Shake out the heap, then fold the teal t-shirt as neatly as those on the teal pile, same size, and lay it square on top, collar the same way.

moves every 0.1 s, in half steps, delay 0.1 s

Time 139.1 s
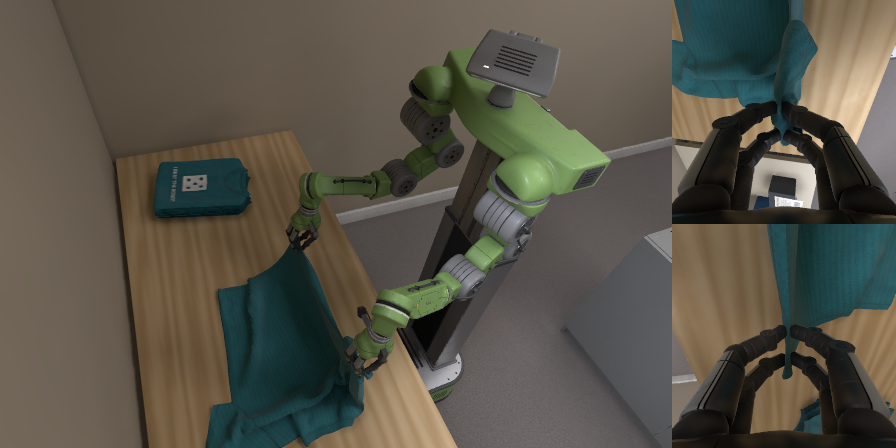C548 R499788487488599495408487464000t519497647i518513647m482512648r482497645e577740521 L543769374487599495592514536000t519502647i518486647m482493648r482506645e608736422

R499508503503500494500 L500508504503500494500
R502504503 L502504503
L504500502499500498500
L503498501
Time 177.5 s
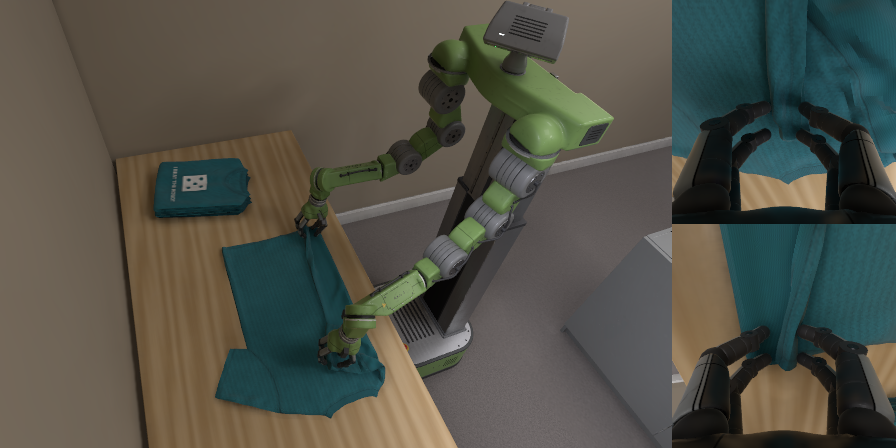C548 R506817526484599494408483464030t519478647i518523647m482523646r482477646e588748558 L528815400479598501598521496029t519523646i518477647m482477646r482523647e603744445

R491498496t500497500i500502500m500503500r500497500 L488498500t500503500i500497500m500497500r500503500
R478498489t500495500i500505500m500505500r500495500 L474498499t500507500i500493500m500493500r500507500
R462496482r500495500 L458496499
R453492483 L447492500
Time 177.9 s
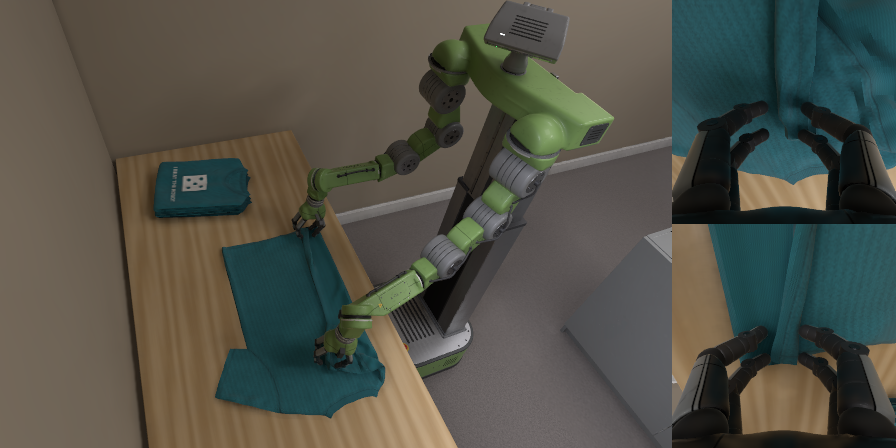C548 R503817524484599494408483464036t519474647i518526647m482526646r482474647e585748557 L525814399479598501598521496038t519527646i518473647m482473646r482527647e601743444

R451482486502500499500t500499500 L445484501499502498500
R455472493502500496500 L451474502499504494500
R462456498503500494500 L457454506499504489500
R469442502504500491500 L463436507499506487500
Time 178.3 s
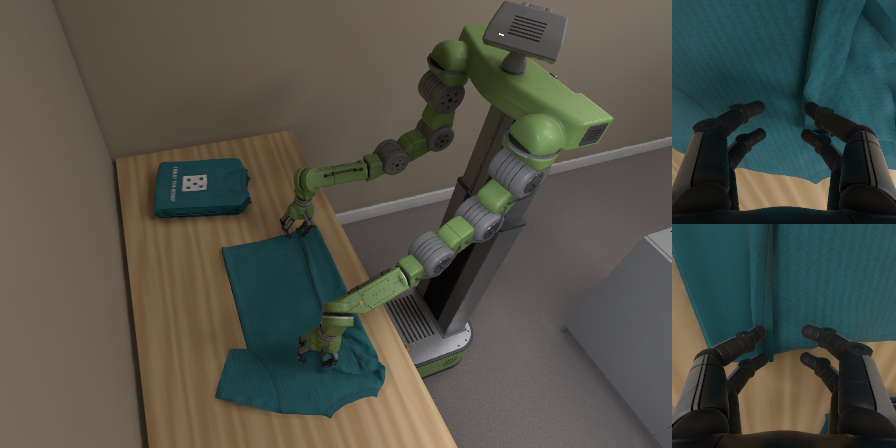C548 R493813522486599495408485464039t519472647i518528647m482527646r482472647e575745553 L514811399482598501598518494043t519529646i518470647m482470646r482530647e590735440

R472436504504500491500 L475432512498506488500
R477438508504500491500 L486438515499504489500
R481440515502500492500 L493446525499502489500e479472507
R483442523502500495500 L493444529500502491500e484478512
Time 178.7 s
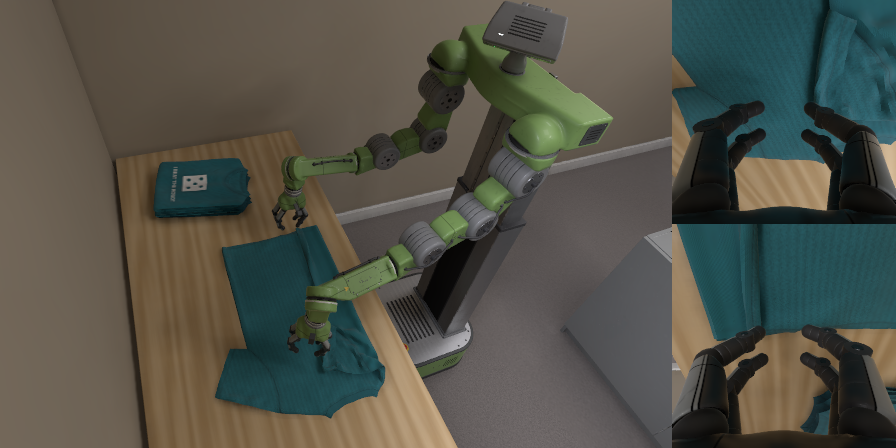C548 R487800523493600498407492464040t519472647i518528647m482527646r482472647e566737551 L508798402491600501599509491043t519529646i518470647m482470646r482530647e582725439

R485444534502500495500 L498448540500504491500
R488444544503500494500e474476508 L500448544501502493500
R493448548503500494500 L500454548501502493500
R493452548502500495500 L499458547501502493500
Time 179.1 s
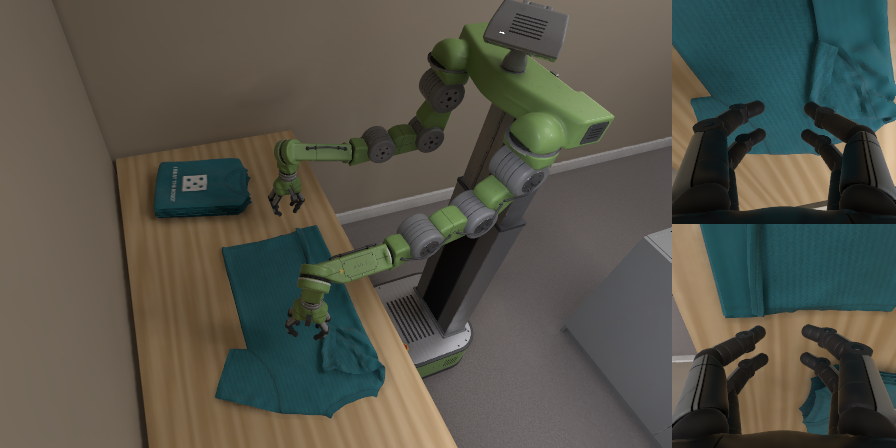C548 R484789530497600499407497464040t519472647i518528647m482527646r482472647e561731552 L508788409496600500599504489043t519529646i518470647m482470646r482530647e580721443

R497464539 L502470540
R501474530502502496500 L502478529500502496500
R502484515 L503488517
R503494505502500499500
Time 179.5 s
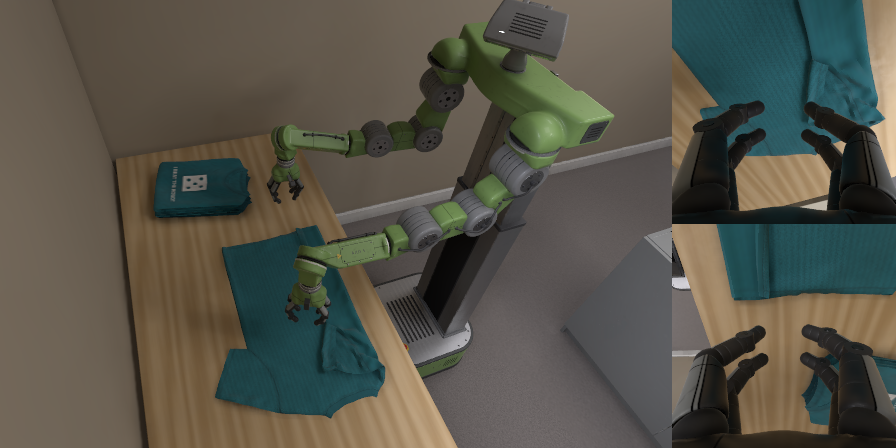C548 R483782537500600500407500464040t519472647i518528647m482527646r482472647e559728555 L507782417500600499599500488043t519529646i518470647m482470646r482530647e579719447

hold
hold
hold
hold
hold
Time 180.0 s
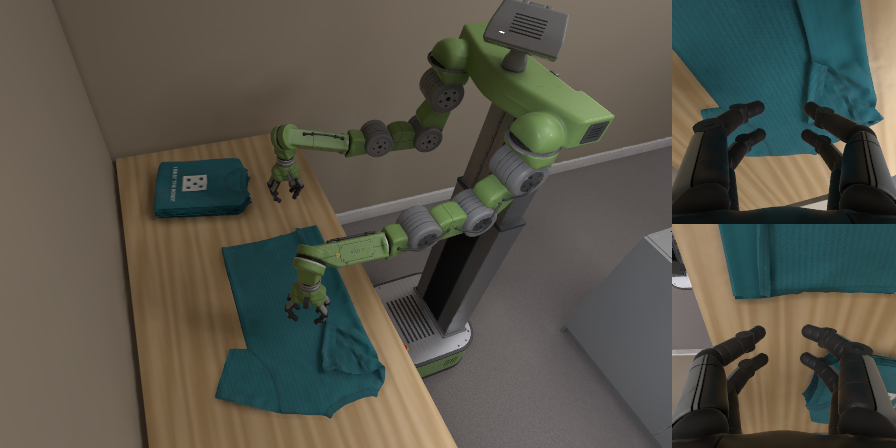C548 R483782537500600500407500464040t519472647i518528647m482527646r482472647e559727555 L507782417500600500599500488043t519529646i518470647m482470646r482530647e579718447

R503498501 L505498502
hold
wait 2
R503498501 B502500500
B507502500
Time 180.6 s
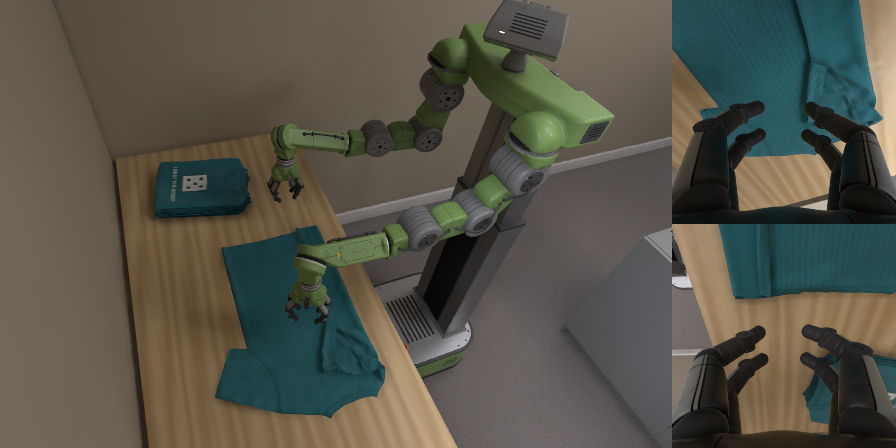C548 R483782537500600500407500464040t519472647i518528647m482527646r482472647e559727555 L508782417500600500599500488043t519529646i518470647m482470646r482530647e579718447

B516505500
R499500498 L499500498 B524508500
B532510500
B539512500
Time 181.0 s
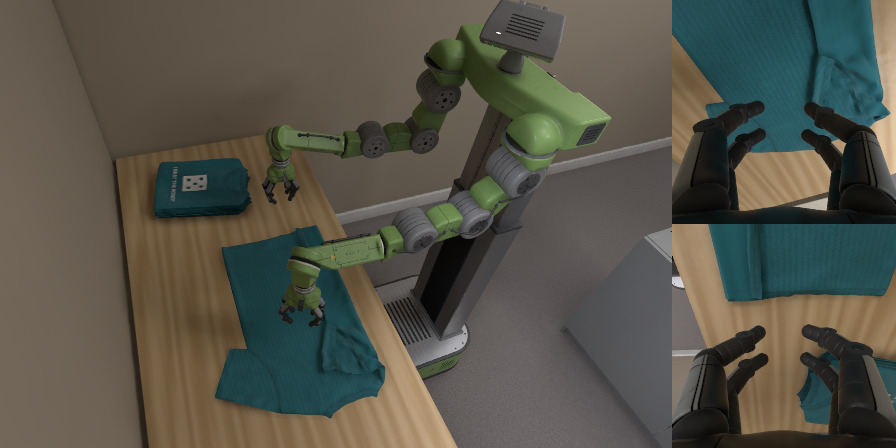C548 R478782533500600500407500464040t519472647i518528647m482527646r482472647e554727551 L502781413500600500599500488043t519529646i518470647m482470646r482530647e574718443

B545513500
B548515500
B550516500
B551516500
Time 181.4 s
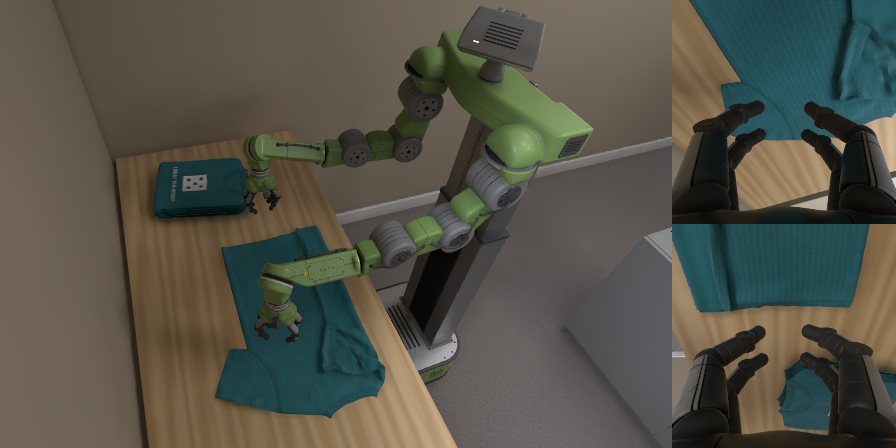C548 R462782520500600500407500464040t519472647i518528647m482527646r482472647e540727539 L486782400500600500599500488043t519529646i518470647m482470646r482530647e560718432

B550515500
B548515500
B545514500
B540512500
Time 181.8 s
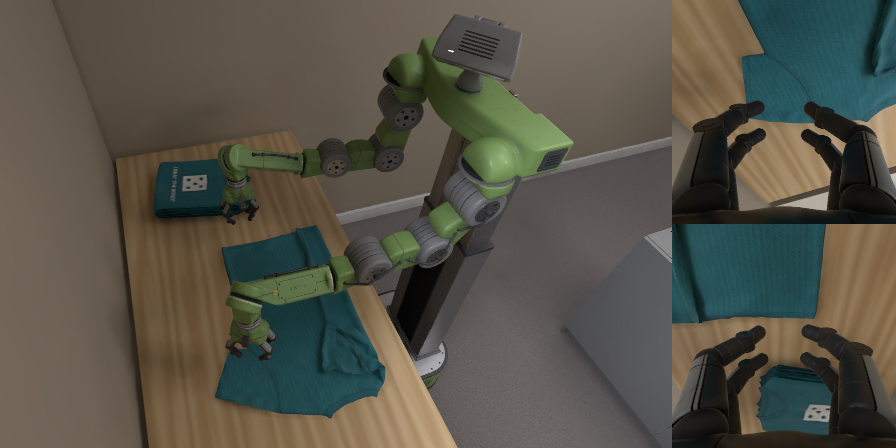C548 R446782507500600500407500464040t519472647i518528647m482527646r482472647e523727526 L469782387500600500599500487043t519529646i518470647m482470646r482530647e543718419

B534510500
B526508500
B518506500
B509503500
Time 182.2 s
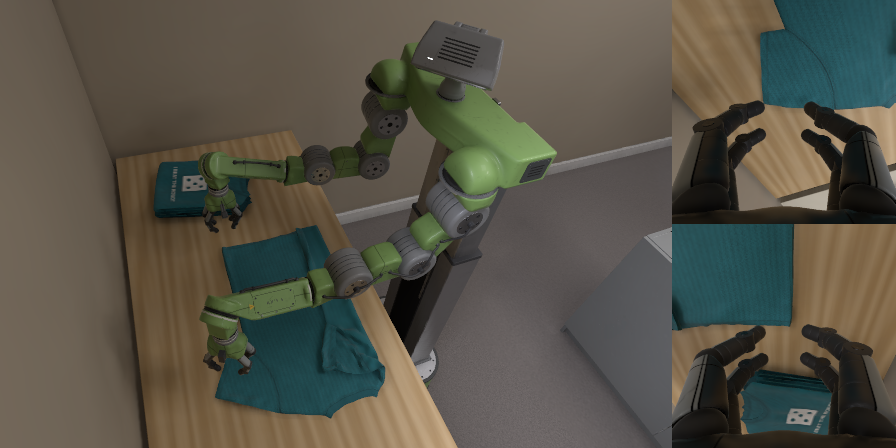C548 R434782498500600500407500464040t519472647i518528647m482527646r482472647e511727517 L458783378500600500599500487043t519529646i518470647m482470646r482530647e532718409

hold
hold
hold
hold
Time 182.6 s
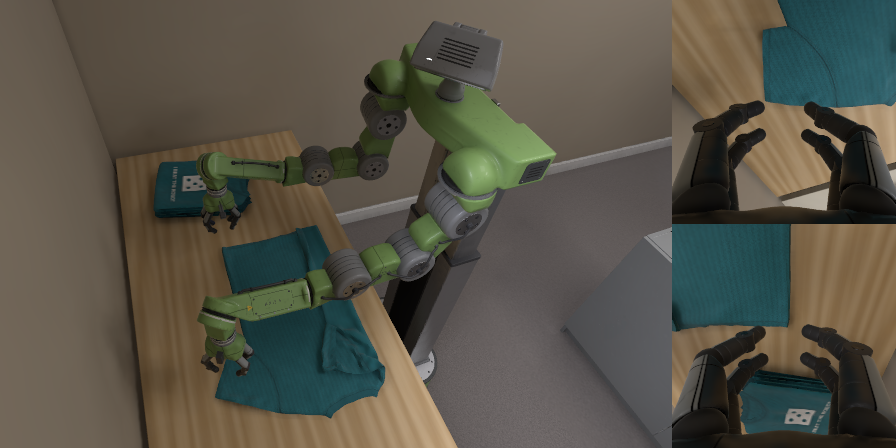C548 R434782498500600500407500464040t519472647i518528647m482527646r482472647e510727515 L458782377500600500599500488043t519529646i518470647m482470646r482530647e530718408

hold
hold
hold
hold
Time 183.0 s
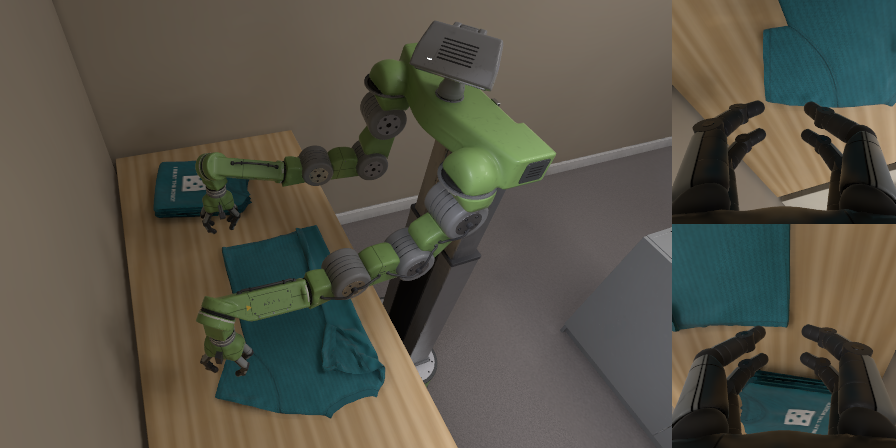C548 R434782498500600500407500464040t519472647i518528647m482527646r482472647e509727515 L458782377500600500599500488043t519529646i518470647m482470646r482530647e530718408

hold
hold
R503500501 L503500501
R502510499e495510498 L503510501e495508498
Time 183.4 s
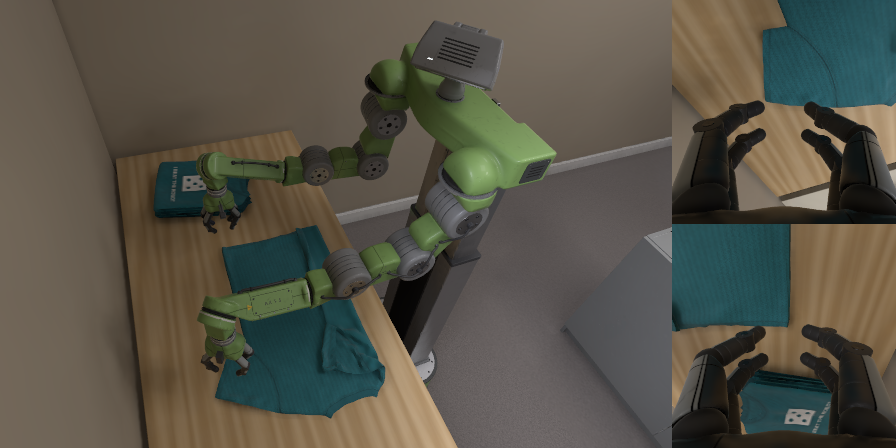C548 R434782498500600500407500464040t519472647i518528647m482527646r482472647e509727515 L458782377500600500599500488043t519529646i518470647m482470646r482530647e530718408

R502524499e495524498 L503524501e496524498
R503540501e495538498 L503540501e496538498
R501550502e497546499 L503550501e496544498
R503554501e497550499 L503552501e496546498
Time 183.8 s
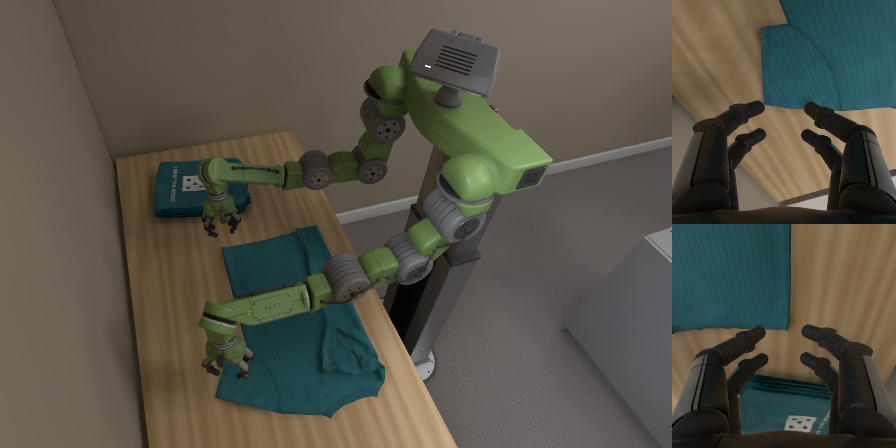C548 R434788498500600500407500464040t519472647i518528647m482527646r482472647e509732515 L458788377500600500599500488043t519529646i518470647m482470646r482530647e530723408

R503548501e496548498 L503548501e496546498
R503544501e496546498 L503544501e496546498
R503544501e495546498 L503544501e497546499
R503542501e495546498 L503542501e497544499
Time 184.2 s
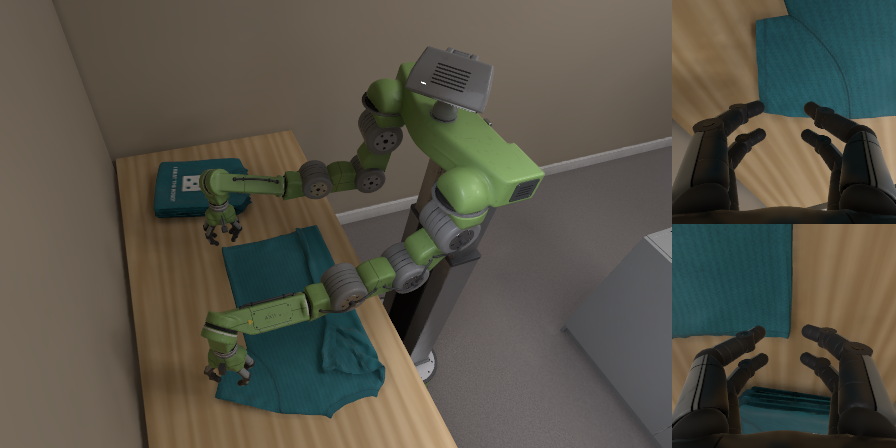C548 R434799498500600500407500464040t519472647i518528647m482527646r482472647e509742515 L458799377500600500599500488043t519529646i518470647m482470646r482530647e530733408

R503530501e495540498 L503530501e496538498
R502514499 L503514501
hold
R503498501
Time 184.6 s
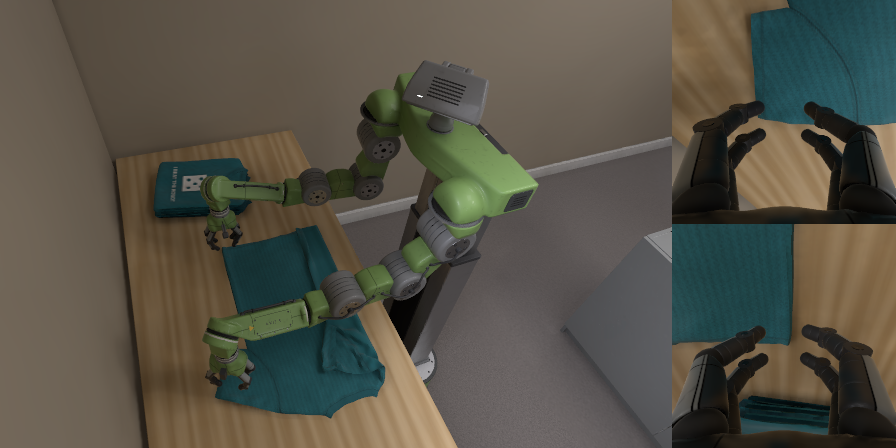C548 R434804498500600500407500464040t519472647i518528647m482527646r482472647e509750515 L458804377500600500599500487043t519529646i518470647m482470646r482530647e530741408

hold
hold
R502508499 L499506503
R503516498 L498516504
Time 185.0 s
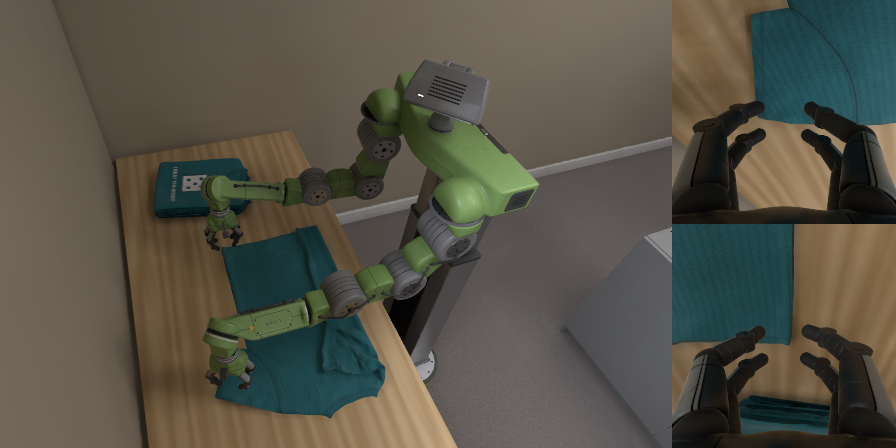C548 R434804498500600500407500464040t519472647i518528647m482527646r482472647e509749515 L458804377500600500599500488043t519529646i518470647m482470646r482530647e530741408

R505526497 L496526505
R506534494 L494532506
R506540494 L496538505
R503544498 L498544505500498500500
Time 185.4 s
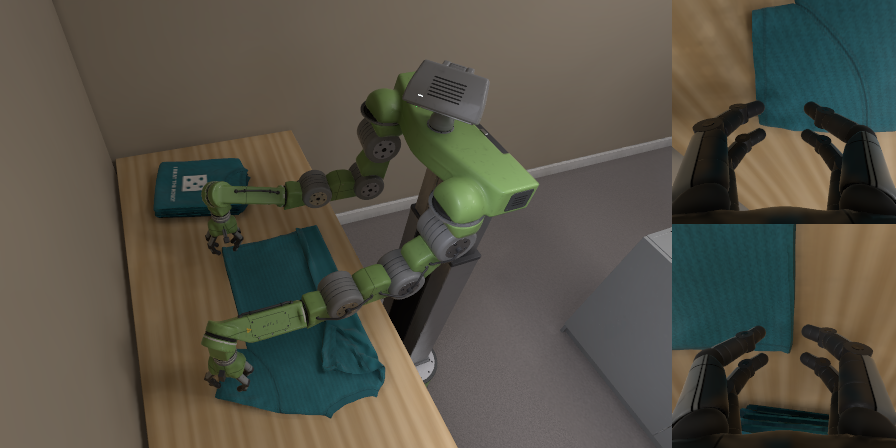C548 R435811497500600500407500464040t519472647i518528647m482527646r482472647e510752515 L456810378500600500599500488043t519529646i518470647m482470646r482530647e528741407

R503542501 L500542504
R503538501 L502540503
R503530501 L503530501
R503520501 L503520501
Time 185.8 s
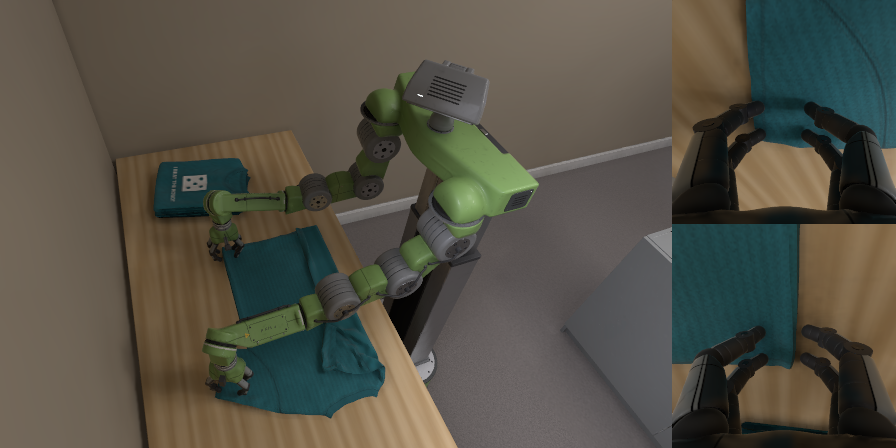C548 R435819497500600500407500464040t519472647i518528647m482527646r482472647e510755515 L456819379501600500599499488043t519529646i518470647m482470646r482530647e527743407

R503510501 L503508501
hold
hold
hold
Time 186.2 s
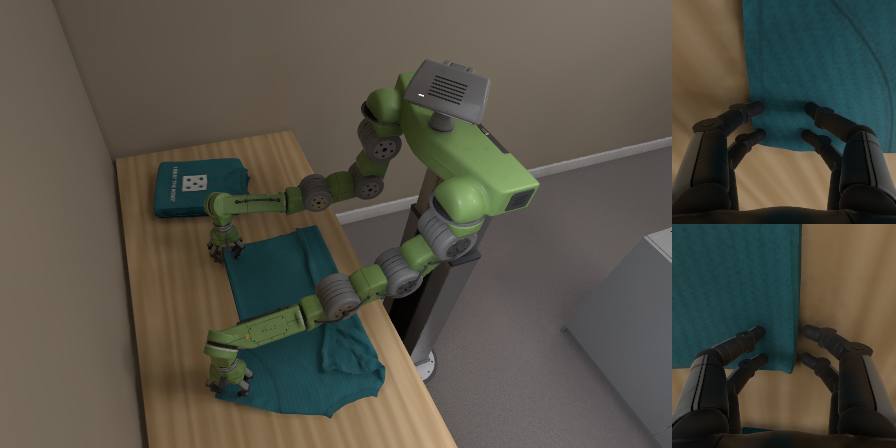C548 R435821497500600500407500464039t519473646i518528647m482527646r482473646e510756515 L456821379500600500599500488043t519529646i518470646m482470646r482530646e526744407

Rt500505500i500494500m500495500r500504500 Lt500496500i500504500m500504500r500495500
hold
Rt500505500r500504500 Lt500495500i500504500m500504500
Rt500505500i500494500m500495500r500504500 Lt500496500i500504500m500504500r500495500
Rt500505500i500494500r500504500 Lt500495500i500504500m500504500
